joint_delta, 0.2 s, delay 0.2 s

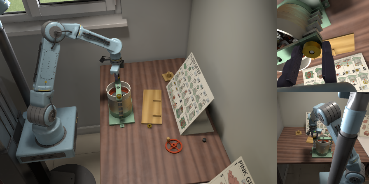R joints -67 30 -45 104 8 65 8, 456 269 218, 0 0 -100, 26 97 0, 34. Torso joints 515. Camera 468 -950 1153, 6 74 -67, 99 -12 -4

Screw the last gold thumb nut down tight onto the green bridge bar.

R587447647527418454074500
